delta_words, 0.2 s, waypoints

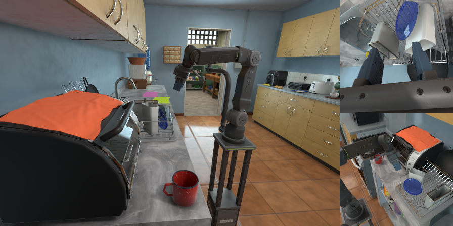R 49 128 844, -28 91 32, -30 23 -93, 49. Camera 1353, 1 32 95, 100 -2 0

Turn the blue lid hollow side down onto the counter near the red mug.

R left 14 down 29 near 14 tipaway 4 cw 5 tipleft 6 close 8
